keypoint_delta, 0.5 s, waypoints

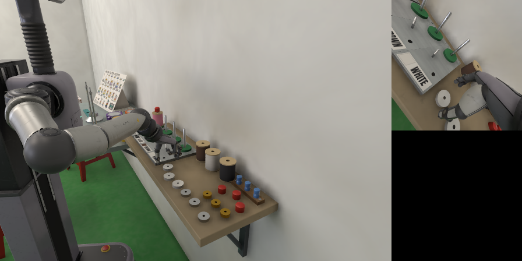R -106 420 763, 0 100 0, 80 0 60, 65, tips 13 2 105, 20 79 107, 5 80 105, -9 34 55. Base. Camera 462, 0 38 93, 100 1 0

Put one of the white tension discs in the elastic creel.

R500513500513499511486499491t500510500i500491498m500489500r500500499 B500500500
